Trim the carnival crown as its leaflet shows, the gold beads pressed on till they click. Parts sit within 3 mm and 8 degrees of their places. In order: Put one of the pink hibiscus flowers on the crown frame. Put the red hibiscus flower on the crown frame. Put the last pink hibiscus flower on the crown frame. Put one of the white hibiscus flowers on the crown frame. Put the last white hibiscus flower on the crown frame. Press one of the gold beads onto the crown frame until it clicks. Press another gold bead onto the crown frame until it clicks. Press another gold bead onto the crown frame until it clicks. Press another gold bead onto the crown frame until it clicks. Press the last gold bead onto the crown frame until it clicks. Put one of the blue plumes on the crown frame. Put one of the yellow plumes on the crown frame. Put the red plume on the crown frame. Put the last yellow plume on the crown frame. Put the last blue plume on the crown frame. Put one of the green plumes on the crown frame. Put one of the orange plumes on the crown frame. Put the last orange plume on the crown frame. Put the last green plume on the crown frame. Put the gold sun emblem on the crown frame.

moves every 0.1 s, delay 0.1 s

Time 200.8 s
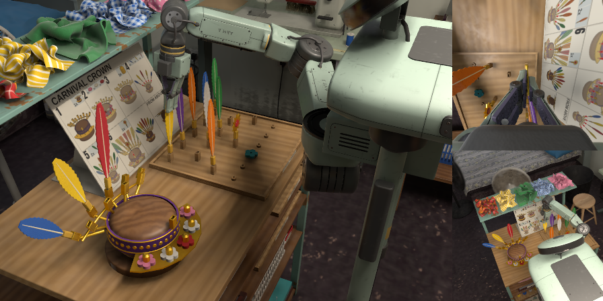C533 R463666561490599495410494543002e556631560

hold
R500495500
R500486500
R501481500
R501481499
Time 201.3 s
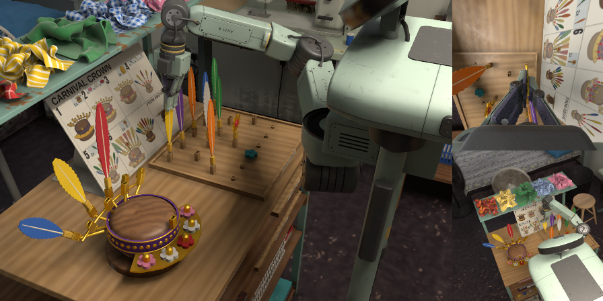C533 R464663561489599495410493543002e556629560

R504485497
R510487494498500500500
R517485489496500501500
R524481483495500502500e520502500
